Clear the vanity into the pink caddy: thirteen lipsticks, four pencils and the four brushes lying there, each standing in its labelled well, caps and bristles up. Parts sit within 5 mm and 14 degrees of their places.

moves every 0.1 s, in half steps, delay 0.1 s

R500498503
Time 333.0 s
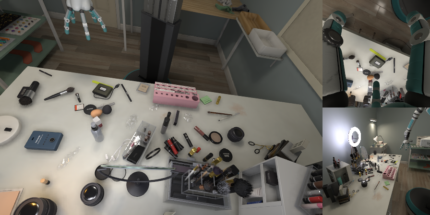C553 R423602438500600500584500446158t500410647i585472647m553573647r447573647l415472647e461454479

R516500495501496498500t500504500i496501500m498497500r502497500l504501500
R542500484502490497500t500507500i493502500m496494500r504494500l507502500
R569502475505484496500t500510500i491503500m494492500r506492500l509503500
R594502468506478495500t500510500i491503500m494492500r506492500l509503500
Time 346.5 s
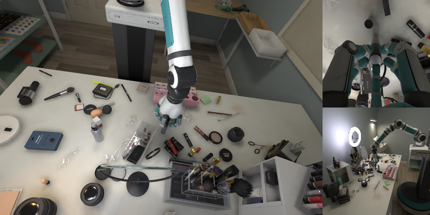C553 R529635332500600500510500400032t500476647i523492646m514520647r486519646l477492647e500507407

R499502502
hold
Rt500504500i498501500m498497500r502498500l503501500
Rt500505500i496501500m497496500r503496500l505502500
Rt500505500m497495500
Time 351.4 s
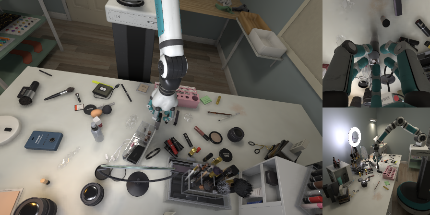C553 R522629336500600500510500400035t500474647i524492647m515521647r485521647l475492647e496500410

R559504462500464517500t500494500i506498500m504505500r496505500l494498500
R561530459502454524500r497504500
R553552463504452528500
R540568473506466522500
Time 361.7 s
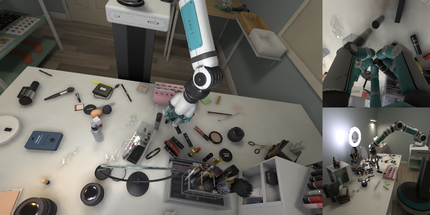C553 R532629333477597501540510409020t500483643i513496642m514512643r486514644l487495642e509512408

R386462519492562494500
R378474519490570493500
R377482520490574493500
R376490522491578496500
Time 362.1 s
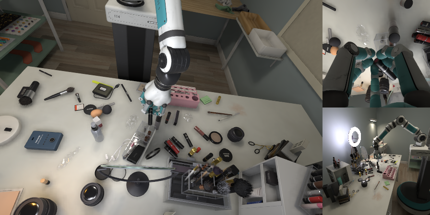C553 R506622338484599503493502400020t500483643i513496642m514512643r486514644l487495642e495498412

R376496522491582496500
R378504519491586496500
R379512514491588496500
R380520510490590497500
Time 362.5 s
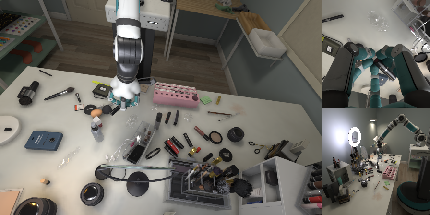C553 R479622341491599505434497425020t500483643i513496642m514512643r486514644l487495642e480492414

R384526505491590498500
R386532502494590498500
R387538497494590498500
R385544496493590500500
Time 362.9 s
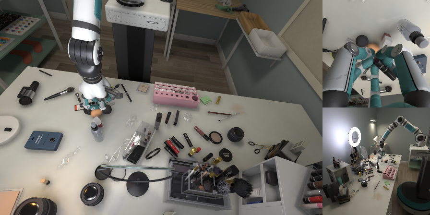C553 R454629342496600504401497486020t500483643i513496642m514512643r486514644l487495642e467494412

R387548500494588498500
R389550504496582499500
R391552508496574499500
R399556511497558500500
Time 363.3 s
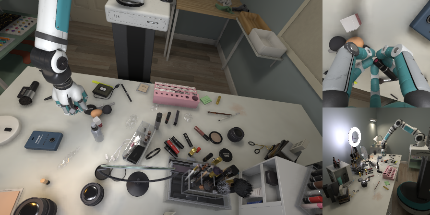C553 R429641341499600502413499549020t500483643i513496642m514512643r486514644l487495642e452503408

R410558513497540500500
R439556511497520500500
R466550509499506502500
R485540506
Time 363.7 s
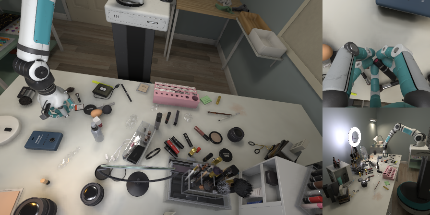C553 R412654344501600501429500570020t500483643i513496642m514512643r486514644l487495642e440514405

R496528502
R502520501
R502516501
R502508501
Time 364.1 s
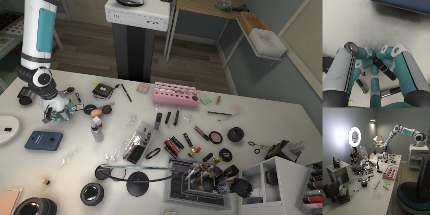C553 R411660344500600501429500570020t500483643i513496642m514512643r486514644l487495642e439519404

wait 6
R502498501
hold
hold
hold
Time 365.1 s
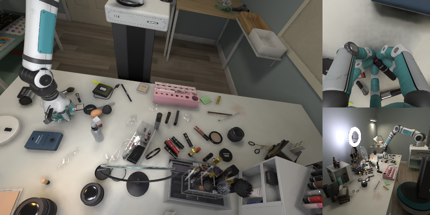C553 R411661344500600500428500570020t500483643i513496642m514512643r486514644l487495642e439520403

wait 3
Rm495499498l500501500
Rt500496501i504499501m498502499r503502499l496499501
Rt500489503i512496504m502509502r498508502l488496504
Rt500486503i516495504m505512503r496511503l485495504
Rm504512503r496510502l487496503
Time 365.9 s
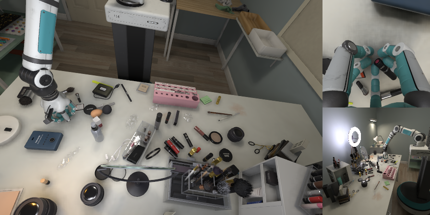C553 R411661344500600500428500570031t500476645i520493644m515517644r485518645l480493644e439520403

Rr497507502l493498502
Rt500497501i503499501m501503501r499503501
hold
Rt500500501
Rm501501500l499500500
Ri501500500
R500494503
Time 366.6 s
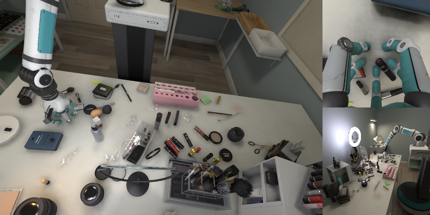C553 R411661344500600500428500570047t500469647i530490647m518526647r482526647l471491647e439520403

R503474502m500499500
R510452500
R527446500
R546450505m500501500
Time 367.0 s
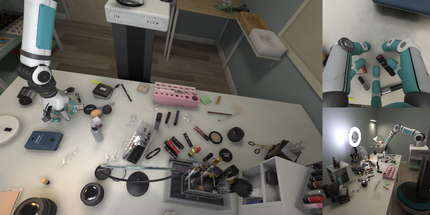C553 R412655344500600500428500570047t500469647i530490646m519526647r482526647l470490646e440516405

R570448510m500501500
R590444513
R605442514
R613444510501502496500
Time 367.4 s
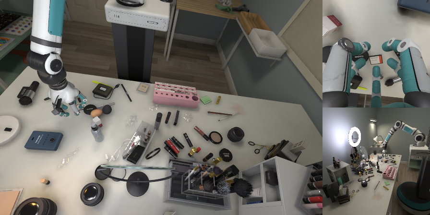C553 R427644345499600500428500570047t500469647i530490646m519526647r482526647l470490646e449504408

R615452497500506493500
R615458487499508492500
R617462478500508490500
R618464473500510487500
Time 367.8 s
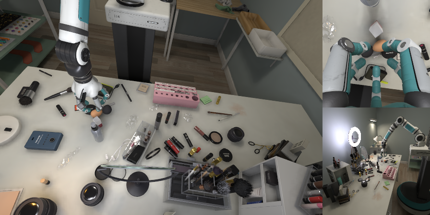C553 R453633345503600500431502572048t500469647i530490646m519526647r482526647l470490646e462494412

R617468471501510486500
R617470468501508486500
R617474468501502486500
R617476468501496486500
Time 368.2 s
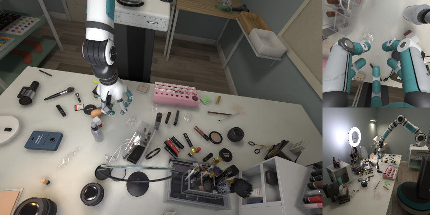C553 R479626338512599500437508577048t500469647i530490646m519526647r482526647l470490646e473493412

R618482466501488488500
R616490465502478494500
R616502462500466500500
R612516457499452504500
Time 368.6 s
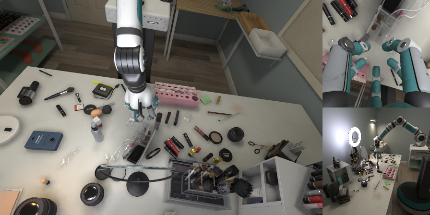C553 R506623331519598503430511571048t500469647i530490646m519526647r482526647l470490646e483498409

R605536454498438513500
R595554457497432518500
R583570473496442515500
R567576491496460512500
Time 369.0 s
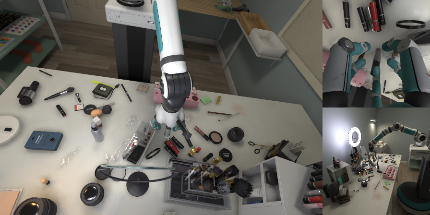C553 R530631321507599509406503534048t500469647i530490646m519526647r482526647l470490646e498518400

R543566502495480506500
R524548508497494500500
R508522506
R500504503
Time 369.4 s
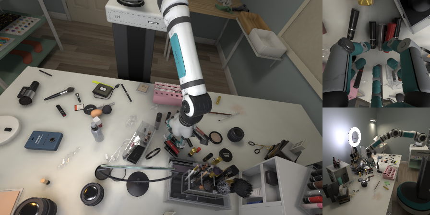C553 R541645320499600508401498515048t500469647i530490646m519526647r482526647l470490646e507533398

hold
hold
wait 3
R496496502
hold
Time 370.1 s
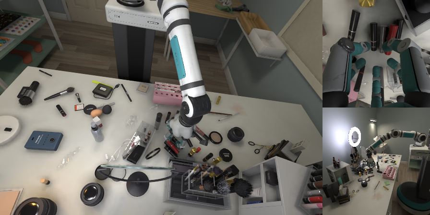C553 R541646320500600507401499515048t500469647i530490646m519526647r482526647l470490646e507533398

hold
R498500506
R496510519503502502500
R493520532508504503500
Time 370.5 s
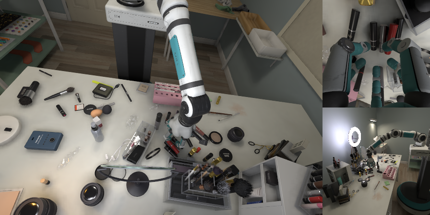C553 R541647322499600508401498516048t500469647i530490646m519526647r482526647l470490646e507533398

R494530535509504504500
R493534530506504505500
R494534518
R496528509
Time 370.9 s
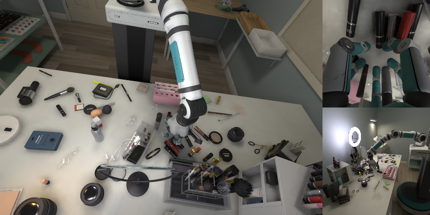C553 R540654328496599513402494518048t500469647i530490646m519526647r482526647l470490646e508535398

R498518506
hold
R504496505
R507496510
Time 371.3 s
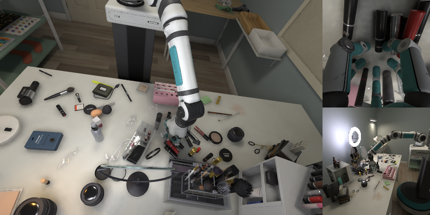C553 R540657328496599513402494518048t500469647i530490646m519526647r482526647l470490646e508538398

R510498513
R509498512
R502502504
R492506497
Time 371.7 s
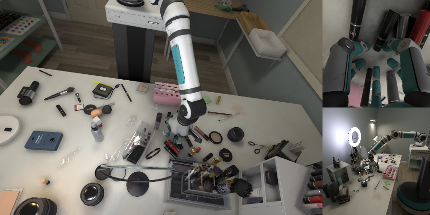C553 R542658330496599513402494518048t500469647i530490646m519526647r482526647l470490646e509537398

R491510496
R494510498
R497508500
hold
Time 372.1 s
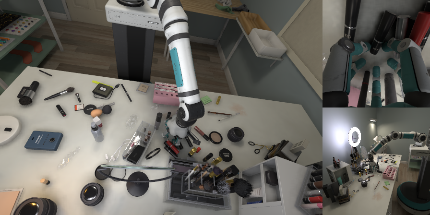C553 R541660329496599513402494518048t500469647i529491646m519526647r482526647l470490646e509539398

Ri502499501
Rt500503500i500500501m499498500r501498500l501500500
Rt500506500i497501501m497496500r503495500l505501500
Rt500509500i494502501m495493500r505492500l508502500
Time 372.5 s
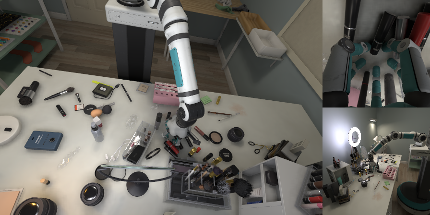C553 R541660329496599512402494518045t500470647i528491646m518525647r482525647l470491646e509539398

Rt500511500i491503501m494491500r506491500l510503500
Rt500501499i490503500m494491500r504495499l510503500
R496502505503500500500i494501500m497495500r504495500l505502500
Rt500500499i495500499r501498500
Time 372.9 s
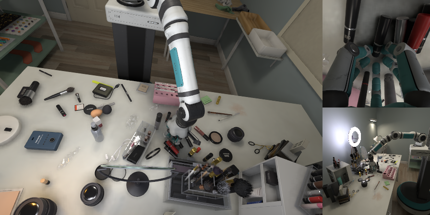C553 R541660329497599512402494518028t500476648i523495648m512516647r488517647l481494647e509539398

Rt500509497i494500497m497497497r503496497l503501497
Rt500513496i490501495m495493495r505493495l508503495
Rt500514495i488501494m494492494r506491494l510503494
Rr505494496
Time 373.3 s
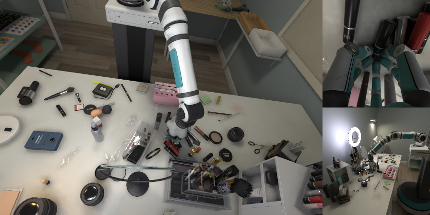C553 R541660329497599513402494518016t500480646i520499646m508511644r492511644l487496643e509540398

Rl504501498
hold
hold
R499482502
R498462503
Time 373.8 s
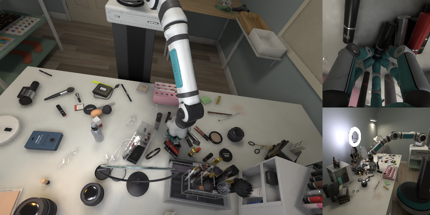C553 R541660329497599514402494518012t500481646i520501645m507510642r494509642l489496642e509540398

R497440508
R492426517
R489408532
R481400546
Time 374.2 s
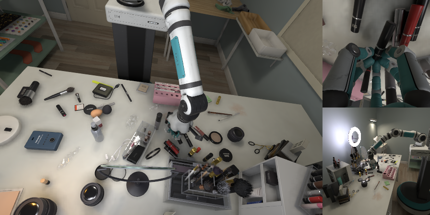C553 R540649331497599513402494518012t500481646i520501645m507510642r494509642l489496642e508529400

R468404556501504498500
R453418560501510496500
R425442559503520490500i488495496m498498499l502502499
R402464557504530485500
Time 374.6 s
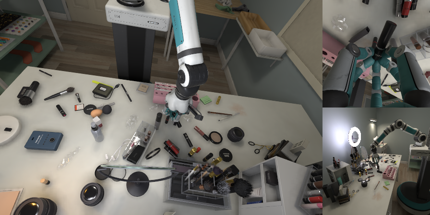C553 R533629342499599513402496522012t500481646i520501645m507510642r494509642l489496642e502505409

R386486552502540481500
R380502547500546480500
R378514543499550484500
R380520540498554486500
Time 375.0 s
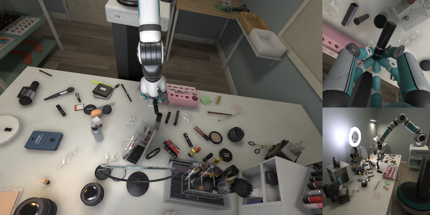C553 R507626354519598511416510553012t500481646i520501645m507510643r494509642l489496642e481489417

R380522543497554490500
R381522545496552495500
R384520551497550500500
R388520556499548504500
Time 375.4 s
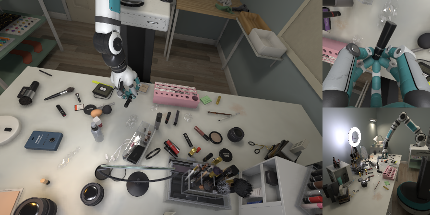C553 R484630361527596500441517579012t500481646i520501645m507510643r494509642l489496642e470486420

R391518561502544507500
R393518565504540508500i488494495
R395518566506538512500
R397518567508534513500
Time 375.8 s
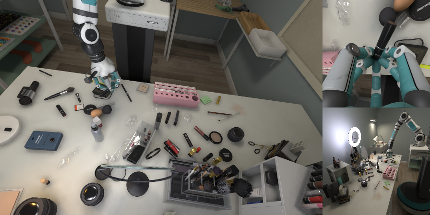C553 R459635374522597492471514595012t500481646i520501645m507510643r494509642l489496642e458484425

R395516563511528516500
R393516559511522518500
R390518553511518518500
R388522549510516517500
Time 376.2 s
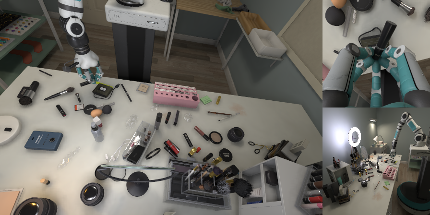C553 R435639388510599495493506600012t500481646i520501645m507510643r494509642l489496642e448484429

R386528545508512513500
R389536541506506509500
R398540539502502507500
R412542534
